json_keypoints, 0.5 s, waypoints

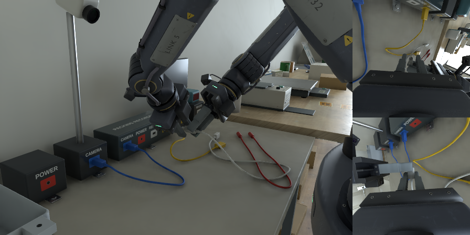R 474 4 88, 34 67 -66, 0 -71 -71, 17. L 501 12 90, -1 -71 -71, 1 -71 71, 25. Base. Camera 163 616 322, 49 -82 -29, -85 -52 2
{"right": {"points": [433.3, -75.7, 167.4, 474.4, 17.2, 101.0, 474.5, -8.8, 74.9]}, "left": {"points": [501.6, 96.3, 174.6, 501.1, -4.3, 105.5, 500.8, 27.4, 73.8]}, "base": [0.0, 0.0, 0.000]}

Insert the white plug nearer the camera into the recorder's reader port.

{"right": {"points": [443.5, -73.2, 170.7, 484.2, 6.7, 90.4, 484.2, -8.6, 77.6]}, "left": {"points": [495.9, 130.0, 215.6, 490.8, 34.9, 139.2, 493.7, 68.8, 110.0]}, "base": [-0.1, 0.0, 0.000]}
